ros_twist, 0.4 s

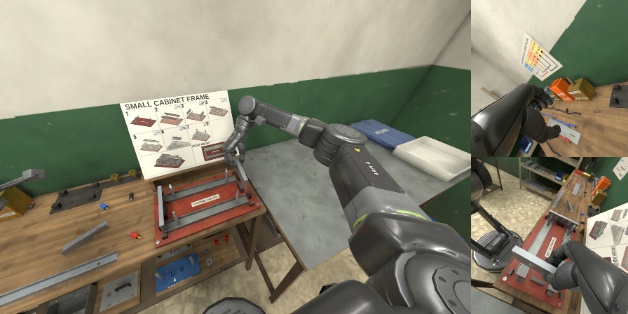R 494 -218 165, -28 -15 -95, 0 99 -16, 0, tips 15 39 124, 24 53 125, 6 51 123, -10 43 56, -22 42 51. L 500 479 243, 22 49 -85, -62 -60 -50, 45, tips 15 -17 124, 21 -76 126, 4 -77 125, -12 -77 122, -28 -79 109. Base. Head -22 39. Camera 79 -32 588, 71 -29 -64, -38 -93 1

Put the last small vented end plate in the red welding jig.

right_twist: {linear: {x: 0.001, y: -0.034, z: -0.103}, angular: {x: 0.00, y: 0.00, z: 0.01}}
right_gripper: {position: 0.000}
right_thumb: {thumb_x: 0.000, thumb_y: 0.000, thumb_z: 0.000}
right_index: {index_x: 0.000, index_y: 0.000, index_z: 0.000}
right_middle: {middle_x: 0.000, middle_y: 0.000, middle_z: 0.000}
right_ring: {ring_x: 0.000, ring_y: 0.000, ring_z: 0.000}
right_little: {little_x: 0.000, little_y: 0.000, little_z: 0.000}
left_twist: {linear: {x: 0.000, y: -0.001, z: 0.000}, angular: {x: 0.00, y: 0.00, z: 0.00}}
left_gripper: {position: 0.045}
left_thumb: {thumb_x: 0.000, thumb_y: 0.000, thumb_z: 0.000}
left_index: {index_x: 0.000, index_y: 0.000, index_z: 0.000}
left_middle: {middle_x: 0.000, middle_y: 0.000, middle_z: 0.000}
left_ring: {ring_x: 0.000, ring_y: 0.000, ring_z: 0.000}
left_little: {little_x: 0.000, little_y: 0.000, little_z: 0.000}
cmd_vel: {linear: {x: 0.000, y: 0.000}, angular: {z: 0.000}}
head: {pan: 0.00, tilt: 0.00}
